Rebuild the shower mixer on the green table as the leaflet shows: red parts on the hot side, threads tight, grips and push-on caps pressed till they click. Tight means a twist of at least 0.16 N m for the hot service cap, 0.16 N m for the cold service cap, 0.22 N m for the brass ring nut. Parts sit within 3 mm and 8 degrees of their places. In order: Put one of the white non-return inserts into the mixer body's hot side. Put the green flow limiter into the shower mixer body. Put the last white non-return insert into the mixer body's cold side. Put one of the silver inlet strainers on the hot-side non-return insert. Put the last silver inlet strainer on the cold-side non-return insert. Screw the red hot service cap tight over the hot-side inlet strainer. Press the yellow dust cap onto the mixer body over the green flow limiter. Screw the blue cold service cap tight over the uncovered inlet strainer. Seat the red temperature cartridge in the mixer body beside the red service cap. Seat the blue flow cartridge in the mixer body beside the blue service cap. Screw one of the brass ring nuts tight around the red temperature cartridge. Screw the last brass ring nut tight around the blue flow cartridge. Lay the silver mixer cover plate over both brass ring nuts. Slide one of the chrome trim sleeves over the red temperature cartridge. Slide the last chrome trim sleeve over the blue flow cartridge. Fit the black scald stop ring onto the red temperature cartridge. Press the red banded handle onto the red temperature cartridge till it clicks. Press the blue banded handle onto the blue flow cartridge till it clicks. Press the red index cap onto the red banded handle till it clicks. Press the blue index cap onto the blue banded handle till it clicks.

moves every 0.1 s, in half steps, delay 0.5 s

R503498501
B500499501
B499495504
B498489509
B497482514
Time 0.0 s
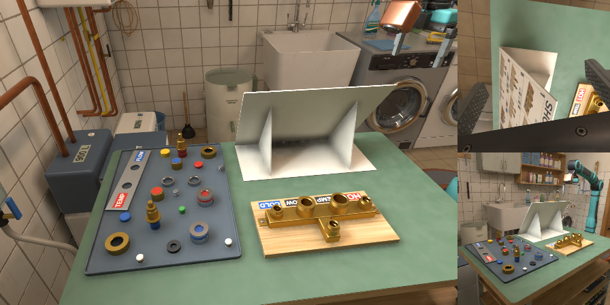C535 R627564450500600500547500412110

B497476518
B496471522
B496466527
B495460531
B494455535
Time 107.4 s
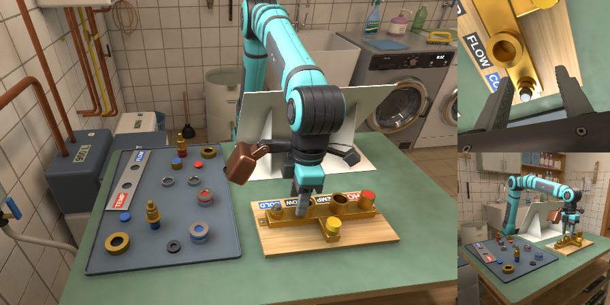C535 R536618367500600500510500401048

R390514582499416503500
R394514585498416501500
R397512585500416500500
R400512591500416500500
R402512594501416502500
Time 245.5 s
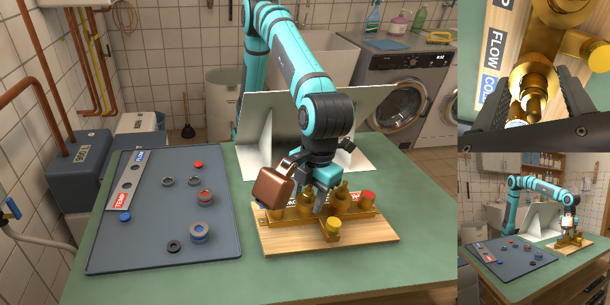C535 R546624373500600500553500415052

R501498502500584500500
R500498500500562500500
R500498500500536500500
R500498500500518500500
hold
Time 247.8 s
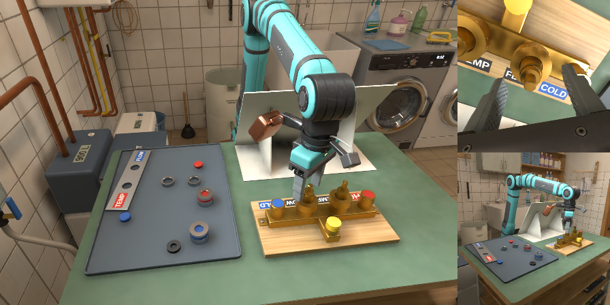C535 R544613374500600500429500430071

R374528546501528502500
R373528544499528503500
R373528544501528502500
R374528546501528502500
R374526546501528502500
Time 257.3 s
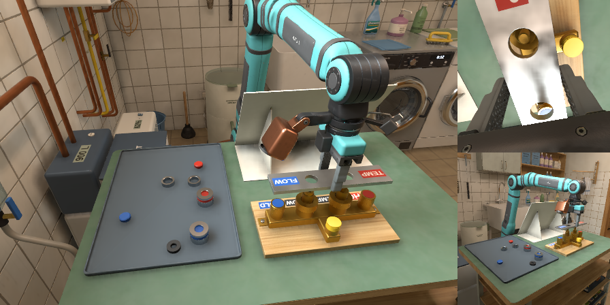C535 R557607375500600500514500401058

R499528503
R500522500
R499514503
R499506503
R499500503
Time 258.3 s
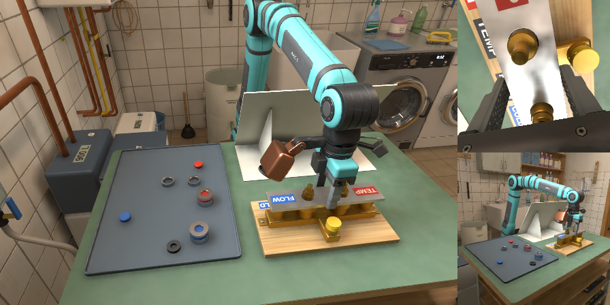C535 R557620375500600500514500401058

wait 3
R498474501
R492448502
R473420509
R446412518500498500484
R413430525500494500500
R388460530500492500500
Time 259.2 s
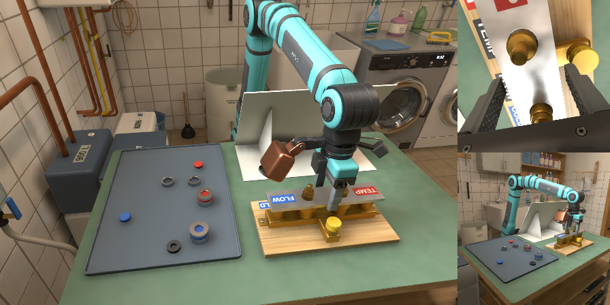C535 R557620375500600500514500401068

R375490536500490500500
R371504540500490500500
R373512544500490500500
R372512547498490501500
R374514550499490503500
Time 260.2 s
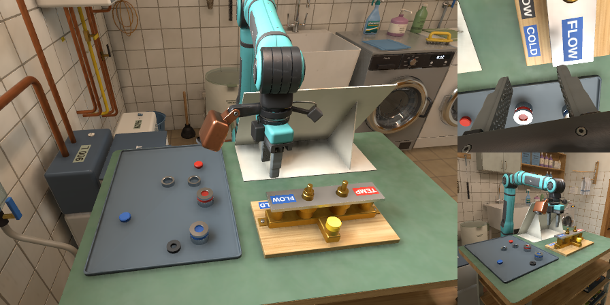C535 R522606385501600500523500403052

R390532569499492503500
R400552563499492503500
R426580548
R454602529
R480598514
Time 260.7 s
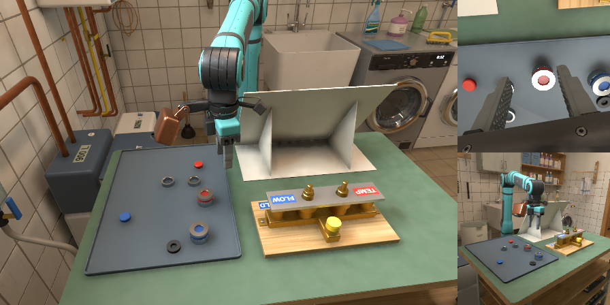C535 R495610397501600500531500405052

R492578507
R500542504
R502518503500500500500
hold
hold
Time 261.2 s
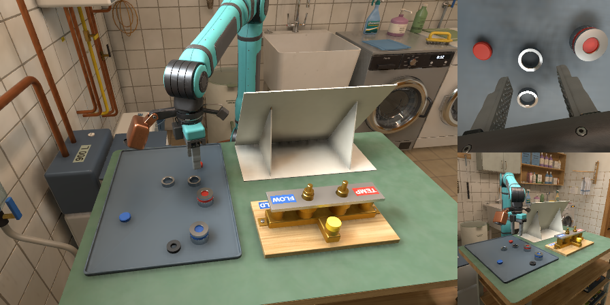C535 R476620409501600499535499406052

hold
hold
hold
hold
R504496502
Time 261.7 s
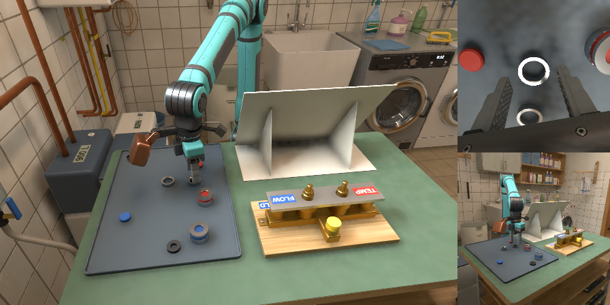C535 R474633410500600500535500407052

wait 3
R501512502
R501526502
R501532502
R501528502
R501516502
hold
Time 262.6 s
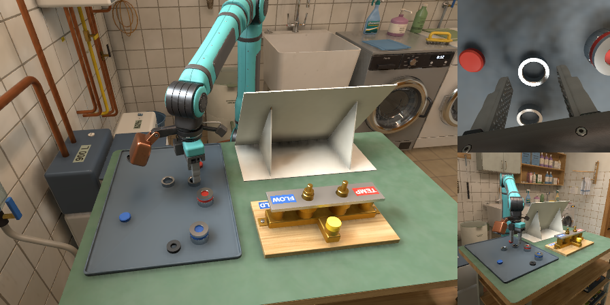C535 R475633410500600500535500407052

hold
hold
R501498502500500500480
hold
hold
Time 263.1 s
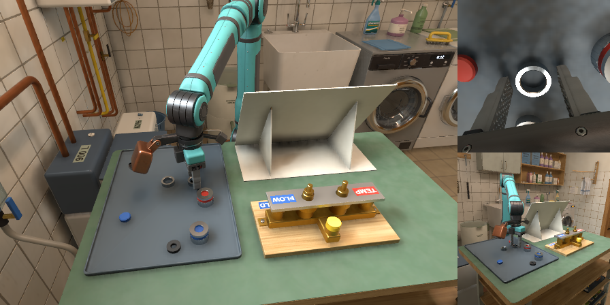C535 R475639409500600500535500407052

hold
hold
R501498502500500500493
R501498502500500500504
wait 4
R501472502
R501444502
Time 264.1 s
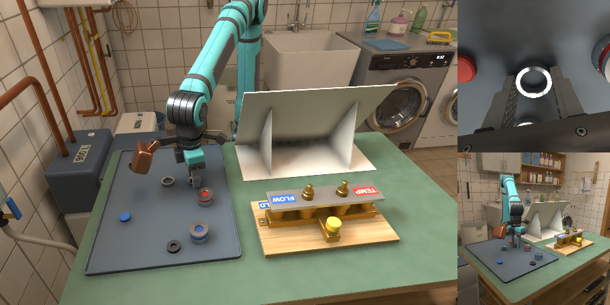C535 R474639409500600500535500407037

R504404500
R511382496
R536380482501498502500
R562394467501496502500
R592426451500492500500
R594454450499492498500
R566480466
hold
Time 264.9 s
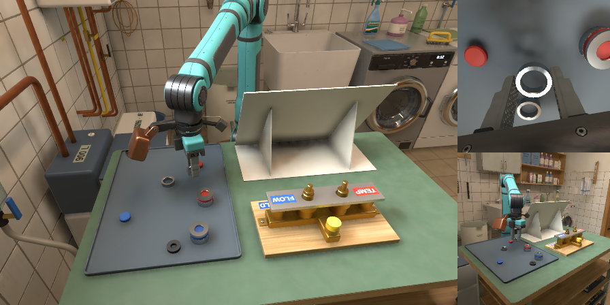C535 R475629409500600500535500406038

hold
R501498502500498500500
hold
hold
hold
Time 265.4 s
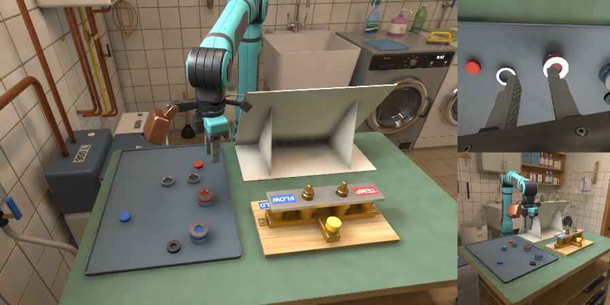C535 R490611401499600500539500408031

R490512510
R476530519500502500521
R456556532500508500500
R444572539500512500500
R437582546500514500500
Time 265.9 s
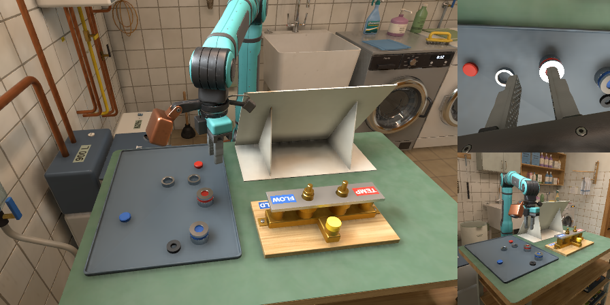C535 R491611400500600500540500409031

R436582544500514500500
R448568537
R462548527499506503500
R480524517499502503500
hold
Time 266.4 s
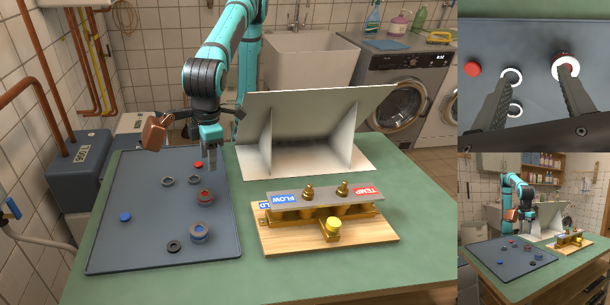C535 R485619404500600500537500407052

hold
hold
R501514502
R501526502
R501534502
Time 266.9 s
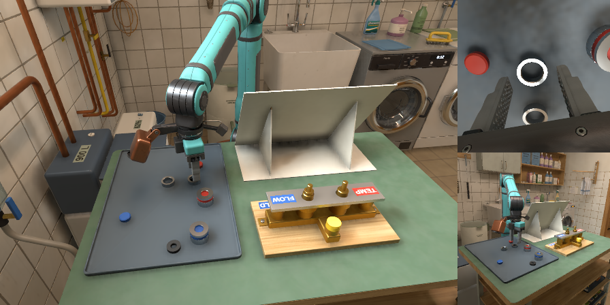C535 R474633411500600500530500405052

R501526502
R501516502
R501508502
hold
hold
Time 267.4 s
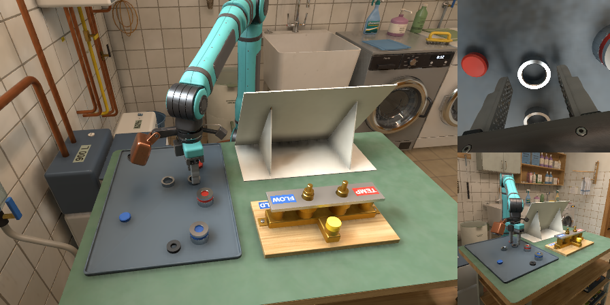C535 R474636411499600500530500405052

R502498503500500500480
hold
hold
hold
hold
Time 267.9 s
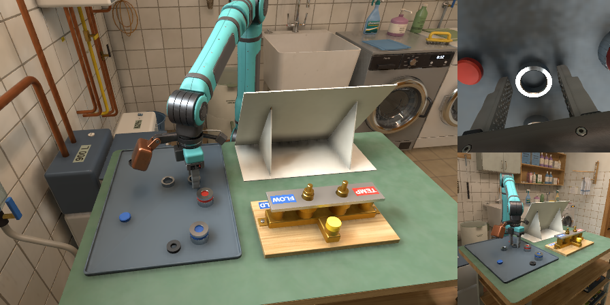C535 R474640411499600500530500405052

R501496502500500500494
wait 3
R501476502
R501450502
R503414501
R506390499
R520382486500498500500
R538388473
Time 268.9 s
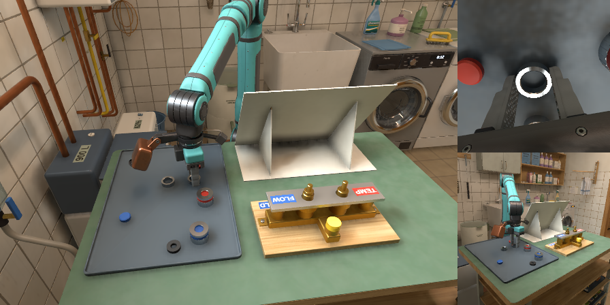C535 R474640411500600500530500405036

R566416455500494500500
R590446443500492500500
R608472442499490498500
R617484446499490498500
R621486453499490498500
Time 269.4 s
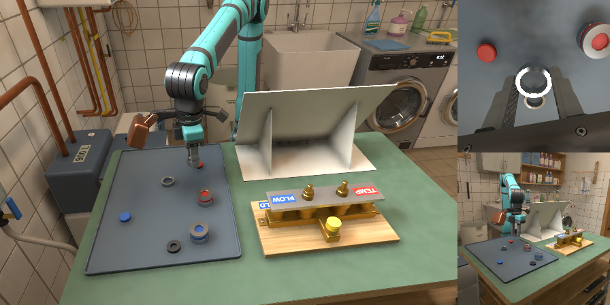C535 R476620410499600500531500405036

R623486456499488498500
R625486460501488497500
R626486462501488497500
R627488463499490498500
R625486464499490498500
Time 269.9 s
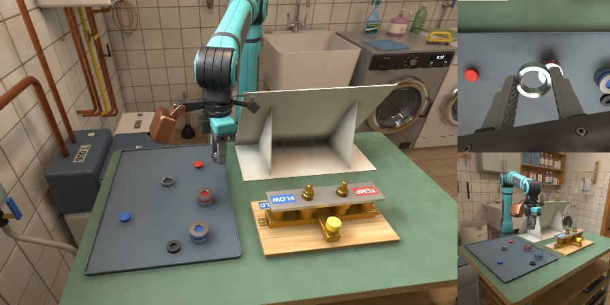C535 R494610399499600500536500407036

R626488466499490498500
R625486464499488498500
R626486466499488498500
R626488466502490499500
R624490467502492499500
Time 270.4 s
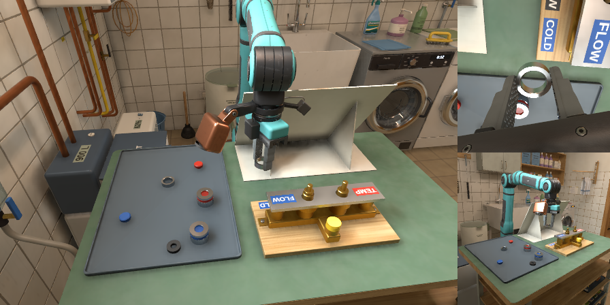C535 R520607390499600500544500410036

R617496467499492498500
R596504474499494498500
R568510481
R536510491
hold
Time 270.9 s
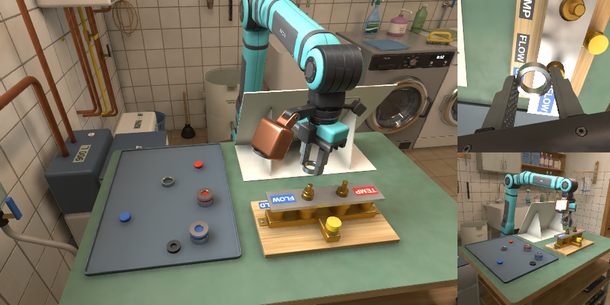C535 R551604381499600500552500414036

hold
hold
hold
hold
hold
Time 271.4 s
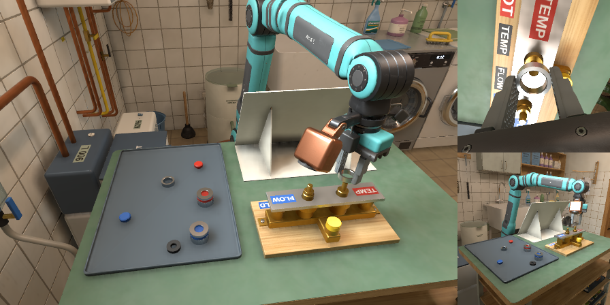C535 R567606376499600500554500416036

hold
R497498502
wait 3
R499506503
R499514503
R499530503
R498538501
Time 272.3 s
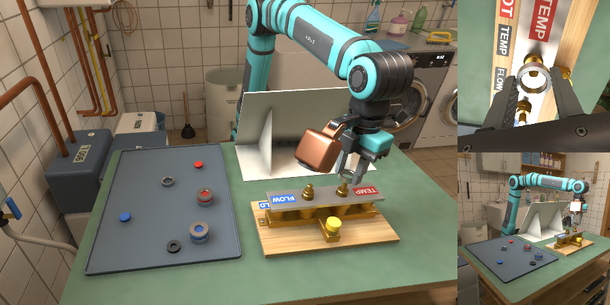C535 R567606376500600500554500416036

R498542501
R499540503
R501530502
R499522503
hold
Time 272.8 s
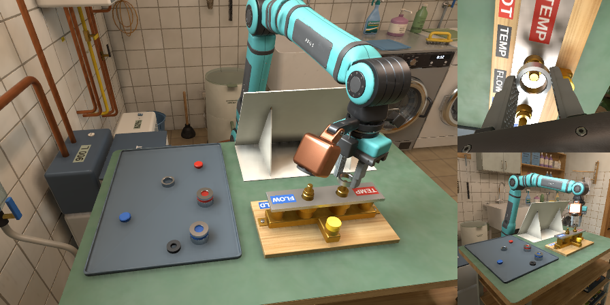C535 R567609376500600500554500416036

R498502501
hold
hold
R499498503500500500511
hold
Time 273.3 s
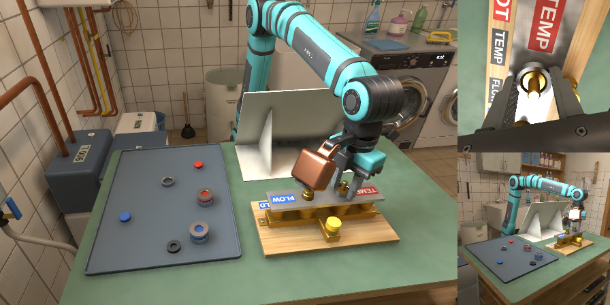C535 R567617376500600500554500416036

R499496503
hold
hold
hold
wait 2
R498476501
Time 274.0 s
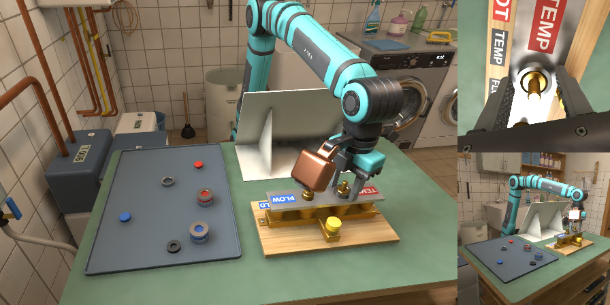C535 R567618376500600500554500416047

R497450502
R485418506
R468406512500500500505
R433424520
R403460528500498500500
R386500534500496500500
R380522537500494500500
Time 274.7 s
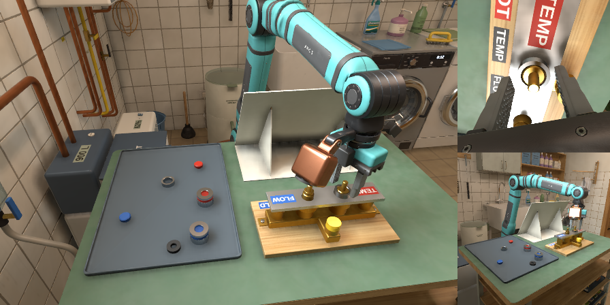C535 R567613376500600500554500416047

R382534536500494500500
R380536537500494500500
R381536534500494500500
R380536537501494502500
R382536536501494502500
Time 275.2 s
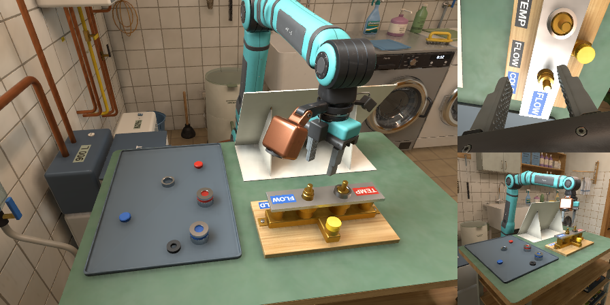C535 R552602381500600500555500417052

R382536536499494503500
R382536536498494501500
R381538534498494501500
R382536536501494502500
R382536536499494503500
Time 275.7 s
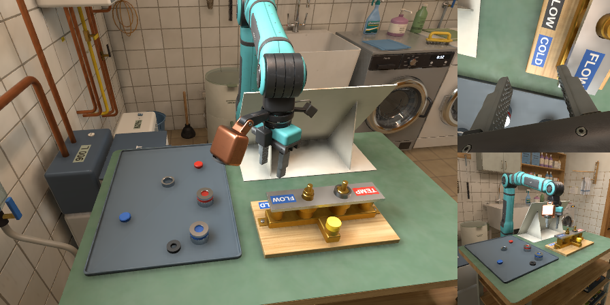C535 R524611389501600500559500419052

R382536536499494503500
R382536536499494503500
R382536536501494502500
R382536536501494502500
R384536535
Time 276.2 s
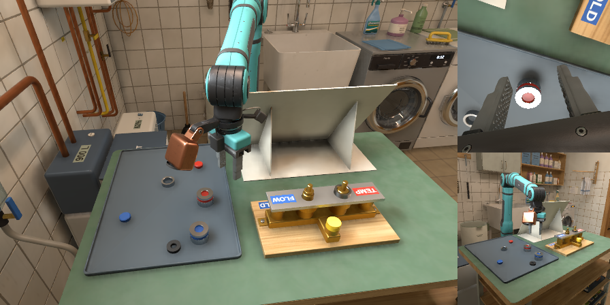C535 R498619396501600500563499422052

R389536532499496503500
R409528527
R433520520
R463510512
hold
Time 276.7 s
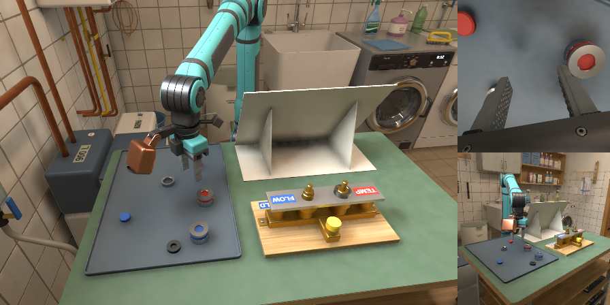C535 R472628404501600500566499425052

R497498502
R501496502500500500500
hold
hold
R501498502
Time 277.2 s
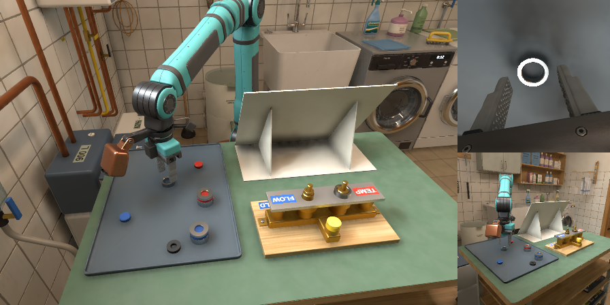C535 R455633409500600500567500426052

hold
hold
R504498502
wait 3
R501512502
R501526502
R501532502
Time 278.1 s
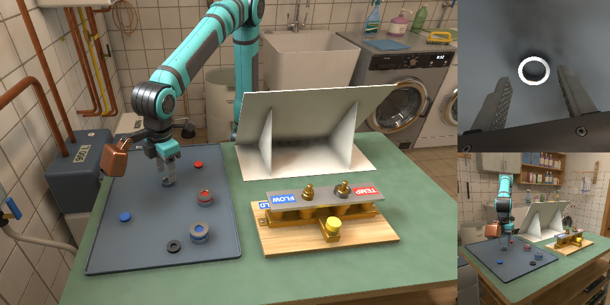C535 R455633409500600500567500426052

R501526502
R501514502
R501506502
hold
R502498503
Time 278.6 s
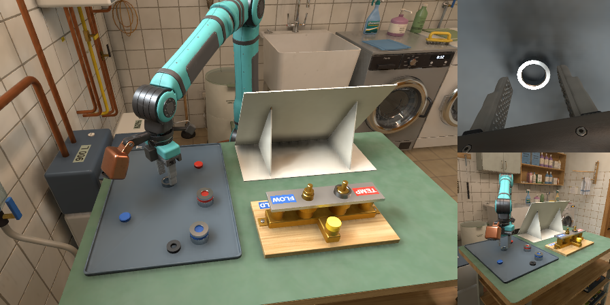C535 R455636409500600500567500426052

R502498503500500500480
hold
hold
hold
hold
